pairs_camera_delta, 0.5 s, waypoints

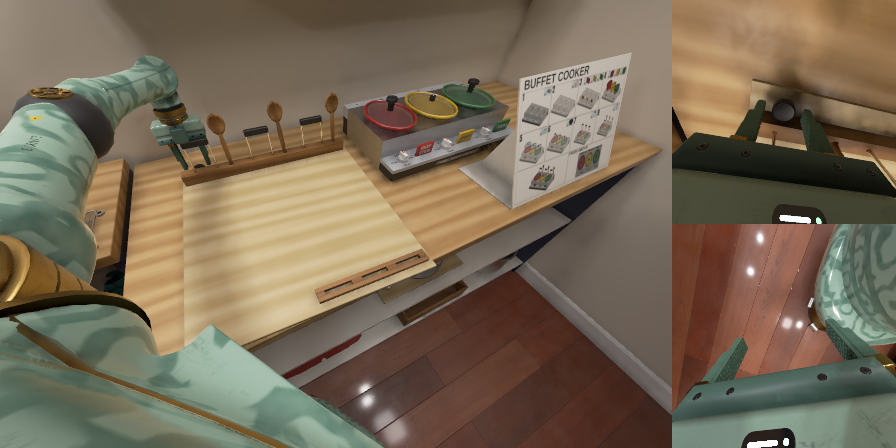R 276 767 532, -13 79 60, -87 -38 32, 110. L -400 -176 688, 3 70 71, 92 -30 26, 50. Base. Head 30 50. Camera 1308, 0 -64 -77

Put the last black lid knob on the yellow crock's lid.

R: position x=+0 y=+0 z=+0 | L: position x=+0 y=+11 z=+13 rotation rx=+0.2 ry=+0.0 rz=+0.0 | base forward=+0 left=+0 turn_left=+0.0
